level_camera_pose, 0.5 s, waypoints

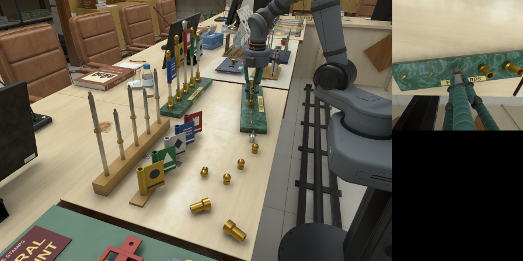R 239 469 1066, 1 100 0, -48 0 88, 20. Base. Camera 535, 0 52 86, 100 0 0
R560617517501600500452500588020 B500500500

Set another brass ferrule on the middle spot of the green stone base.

R560616517501600500452500588011
